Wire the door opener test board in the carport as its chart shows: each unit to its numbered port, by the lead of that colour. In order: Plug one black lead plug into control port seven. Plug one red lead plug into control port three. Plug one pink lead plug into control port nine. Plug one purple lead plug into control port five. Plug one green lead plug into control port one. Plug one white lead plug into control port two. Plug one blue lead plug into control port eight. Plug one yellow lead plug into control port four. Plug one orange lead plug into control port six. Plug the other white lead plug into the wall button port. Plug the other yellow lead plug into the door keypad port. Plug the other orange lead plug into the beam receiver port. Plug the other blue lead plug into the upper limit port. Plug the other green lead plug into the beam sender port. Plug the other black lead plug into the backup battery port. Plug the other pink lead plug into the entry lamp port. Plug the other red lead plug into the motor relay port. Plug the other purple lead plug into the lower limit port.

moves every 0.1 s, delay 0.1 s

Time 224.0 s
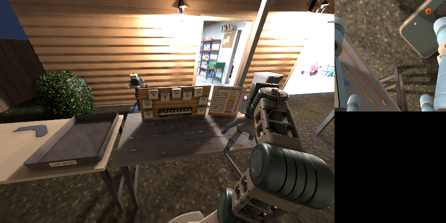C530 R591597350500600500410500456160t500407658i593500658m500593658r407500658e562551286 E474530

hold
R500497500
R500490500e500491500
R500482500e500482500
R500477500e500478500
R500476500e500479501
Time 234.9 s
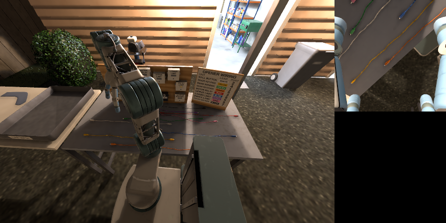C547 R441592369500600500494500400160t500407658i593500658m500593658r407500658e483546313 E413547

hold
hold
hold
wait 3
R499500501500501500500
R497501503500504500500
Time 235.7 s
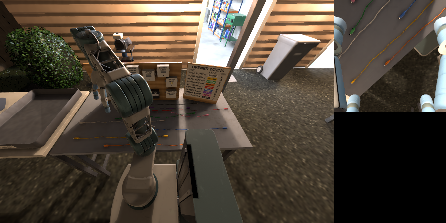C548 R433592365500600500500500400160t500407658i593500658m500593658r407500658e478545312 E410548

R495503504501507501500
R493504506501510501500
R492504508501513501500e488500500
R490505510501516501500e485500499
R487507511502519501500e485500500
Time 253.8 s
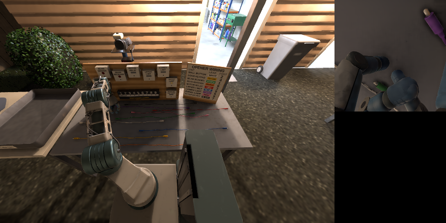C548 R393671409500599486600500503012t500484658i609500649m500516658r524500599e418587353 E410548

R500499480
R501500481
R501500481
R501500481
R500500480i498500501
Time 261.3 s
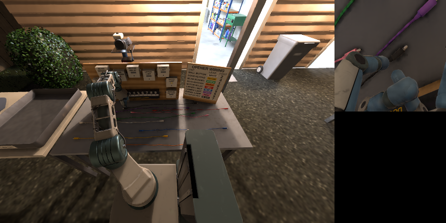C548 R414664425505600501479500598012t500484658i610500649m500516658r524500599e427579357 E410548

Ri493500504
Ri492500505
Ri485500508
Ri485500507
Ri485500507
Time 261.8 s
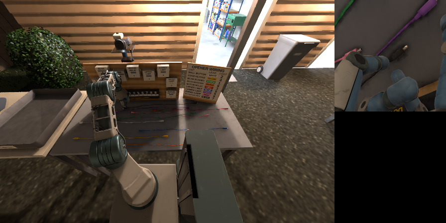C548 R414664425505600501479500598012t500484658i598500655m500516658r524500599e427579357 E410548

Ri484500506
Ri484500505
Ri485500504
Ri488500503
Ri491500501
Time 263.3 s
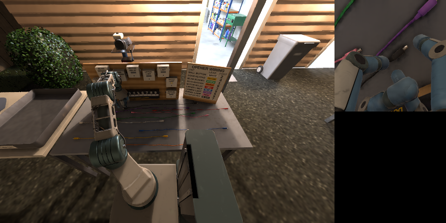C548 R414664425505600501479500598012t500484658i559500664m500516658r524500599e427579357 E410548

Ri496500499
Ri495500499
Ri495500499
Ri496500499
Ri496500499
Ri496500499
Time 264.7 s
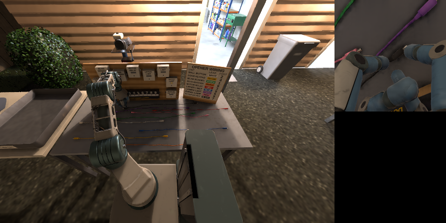C548 R414664425505600501479500598012t500484658i541500658m500516658r524500599e427579357 E410548

hold
R497501500500500502500
R494502500499499505500
R489504499498499509500
R485505499497499513500
R483507499497498515500
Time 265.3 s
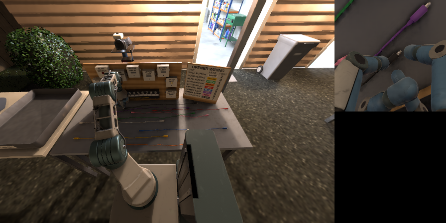C548 R410665425496600499478500598012t500484658i541500658m500516658r524500599e429579358 E410548

R484508499497498514500
R490512499498499509500
R495515499499499505500
R498513499
R500508500
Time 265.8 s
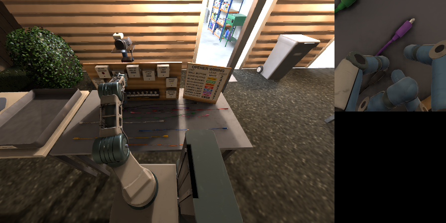C548 R404672424480598495476500597012t500484658i541500658m500516658r524500599e435583363 E410548

R500505500
R500503500
R500502500
Rt500499499
hold
Rt500498499
Rt500499500m500502501
R500502500t500500501m500503501
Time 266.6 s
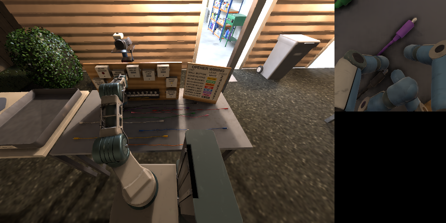C548 R404673424480598495476500597013t500483657i541500658m500515657r524500599e435584364 E410548

R500503500t500501501m500504501
hold
R500504500t500501501m500504502
Rt500501501
hold
R499504501m500502502
R499500501t500499500m500501502
R500495501
R500488500500500499500m500500499
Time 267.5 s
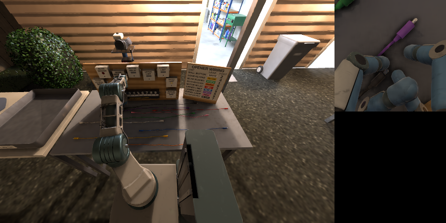C548 R404673424480598495476500597012t500485658i541500658m500516658r524500599e435584364 E410548

R502483500501500498500
R507485502502500493500
R513490502502500488500
R514491501503500486500
R514493500504500487500
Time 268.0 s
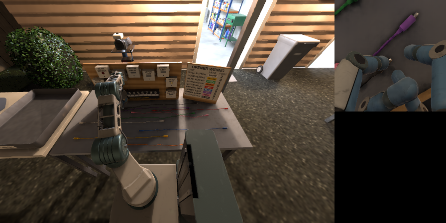C548 R407667425489599497476500597013t500484658i541500658m500516657r524500599e432581360 E410548

R511495500503500490500
R507496501502500492500
hold
hold
hold
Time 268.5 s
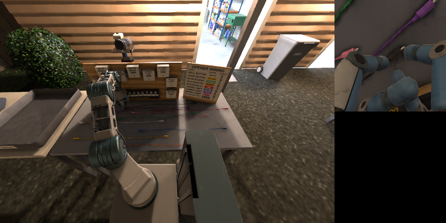C548 R413664425504600501476500597013t500484658i541500658m500516657r524500599e426579357 E410548

R502506501500501500500
R504511502
R506514502500501500500
R505514502500501500500
R503512501
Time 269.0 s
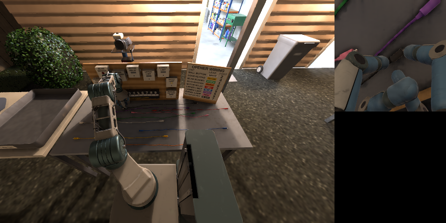C548 R414668426505600501477500597013t500484658i541500658m500516657r524500599e427581358 E410548

R500508501
R499505500
R499504499
hold
R500501500
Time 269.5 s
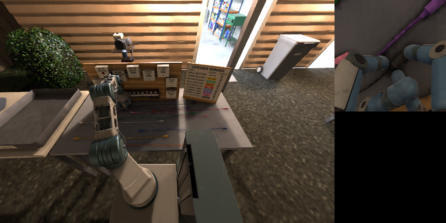C548 R414672426505600501477500597013t500484658i541500658m500516657r524500599e427583359 E410548

hold
Ri499500500
hold
R500501500500500501500
R500501500499500502500
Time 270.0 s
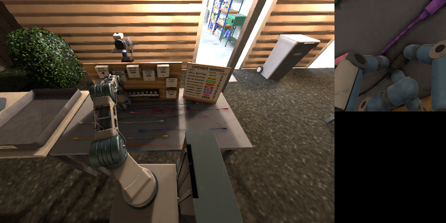C548 R414672426504600501477500597013t500484658i541500658m500516657r524500599e427583359 E410548

R501501500499500502500i499500499
R501501500499500502500
R500501500500500502500
Ri500500501
hold
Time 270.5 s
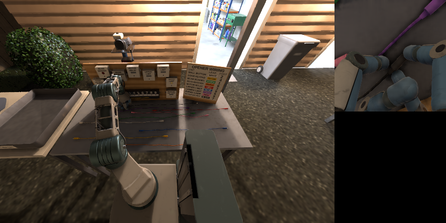C548 R414673426501600500477500597013t500484658i540500657m500516657r524500599e429583360 E410548

hold
Rt500503500m500497500
Rt500506499i501500501m500495499
Rt500506498i501500500m500495498
Rt500507497i502500500m500494497
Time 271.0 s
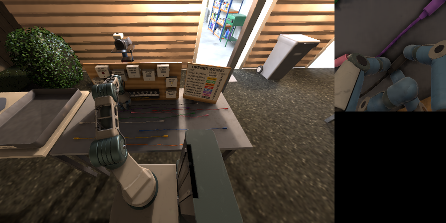C548 R414673426500600500477500597006t500488658i541500658m500513657r524500599e429583360 E410548

Rt500508496i501500499m500494497
Rt500507497m500494497
Rt500507497i499500499
Rt500506497i497500499m500494497
Rt500506497i495500499m500495497
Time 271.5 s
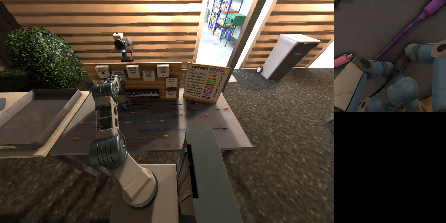C548 R414673426501600500477500597000t500496654i543500657m500509655r524500599e429583360 E410548

Rt500503499i496500500m500495498
Rt500501500m500495498
Ri497500501m500495498
Rt500499500m500495498
Ri496500500m500495497
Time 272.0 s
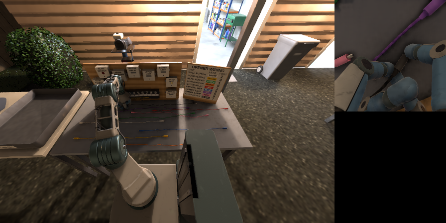C548 R414673426500600500477500597000t500497654i543500658m500507654r524500599e429583360 E410548

Rt500497500i495500499m500503500
Rt500497500m500503500
Rt500496500i497500499m500503500
Rt500494502i499500499m500503500
Rt500494502i502500499
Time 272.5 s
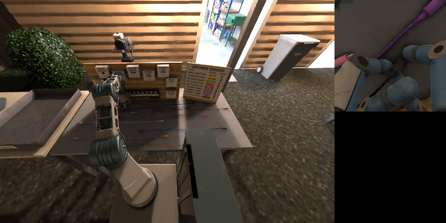C548 R414673426501600500477500597000t500491655i539500658m500509654r524500599e429583360 E410548

Ri502500500m500504501
Rm500504501
hold
hold
hold
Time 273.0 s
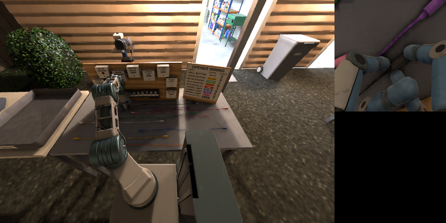C548 R414673426501600500477500597010t500486657i541500657m500514655r524500599e429583360 E410548

R500500500500500499500
R500499500500500497500
R500499500501500497500
R500499500501500497500
hold
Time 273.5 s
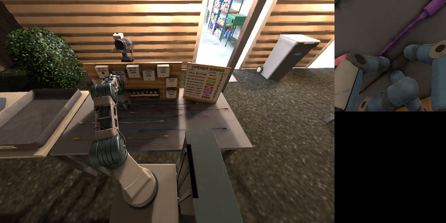C548 R415673426504600501477500597010t500486657i541500657m500515655r524500599e428583360 E410548

hold
hold
hold
R499496500
R499491500
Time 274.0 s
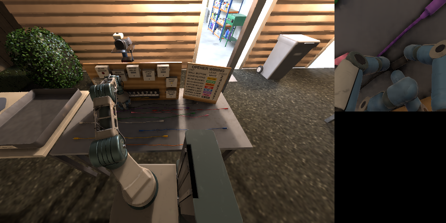C548 R415672426505600501477500597010t500486657i541500657m500515655r524500599e427583359 E410548

R499485499m500501501
R498483498t500499500m500501502
R496485497
R495490498
R497495499
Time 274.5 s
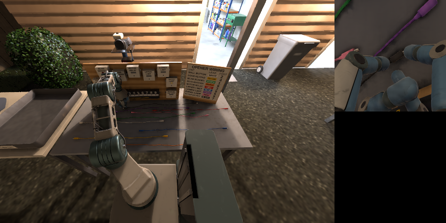C548 R413665425505600501477500597012t500485657i541500657m500516657r524500599e426580358 E410548

hold
hold
hold
Ri504500500
hold
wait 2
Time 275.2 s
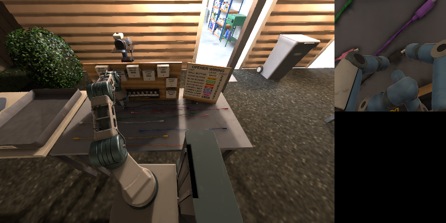C548 R413664425505600501477500597012t500485657i545500657m500516657r524500599e426579357 E410548

hold
hold
hold
hold
hold
Ri498500500
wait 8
R503504501500502500500
R505509503500503500500
R507513505500504500500e502510504
R506515504500504500500
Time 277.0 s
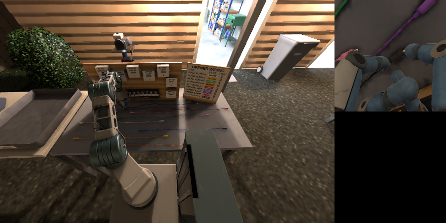C548 R414667426505600501480500598012t500485657i543500657m500516657r524500599e427580358 E410548

R503512502500503500500
R501508501
R500505500
R499504499
hold
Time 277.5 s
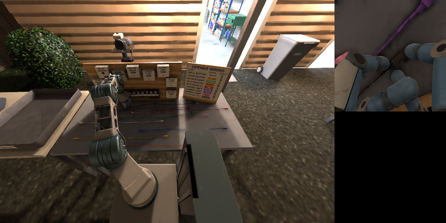C548 R415672427505600501484500599012t500485657i543500657m500516657r524500599e427584360 E410548

R500501500
hold
hold
R500501500500500501500i499500501
R501501500500500502500
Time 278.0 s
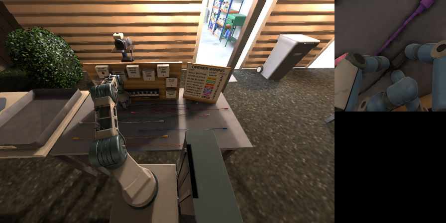C548 R415672427505600501484500599012t500485657i543500657m500516657r524500599e427584360 E410548

R501501500500500503500
Ri499500500
R500501500499500501500
Ri499500499
Ri500500499
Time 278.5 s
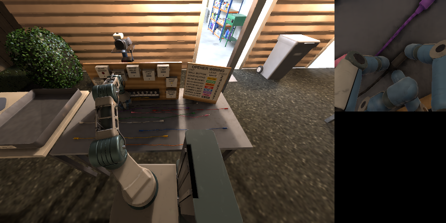C548 R415672427501600500484500599012t500485657i543500658m500516657r524500599e429584360 E410548

Ri501500499
hold
Ri501500500
hold
Ri499500501
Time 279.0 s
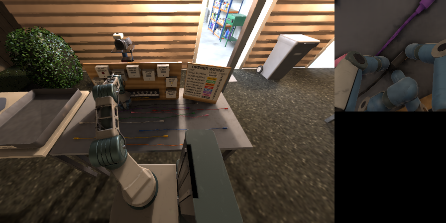C548 R415672427501600500484500599012t500485657i544500657m500516657r524500599e429584360 E410548

Ri498500501
Rt500504500m500495499
hold
Rt500505499m500495498
Rt500506498m500495498
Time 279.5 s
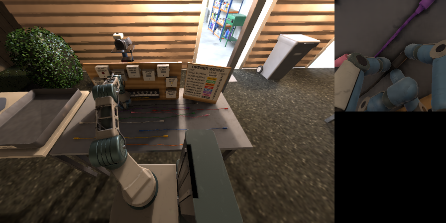C548 R415672427501600500484500599005t500488657i543500658m500512656r524500599e429584360 E410548

Rt500506498m500494497
Rt500506498i500500499
Ri501500499
Ri502500499
Rt500504498
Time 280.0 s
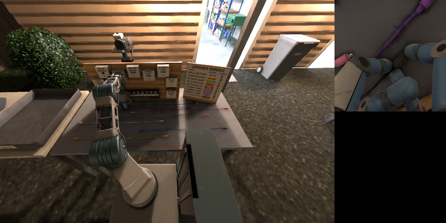C548 R415672427501600500484501599002t500491657i543500657m500512656r524500599e429584360 E410548

hold
hold
R500496500i499500501
R500492500
R500487500
R500485500
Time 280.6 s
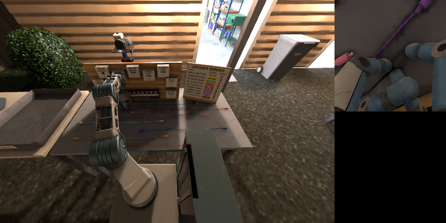C548 R415671427501600500484501599002t500491657i544500657m500512656r524500599e429583360 E410548

R500486500
R500490500
hold
hold
R500500500
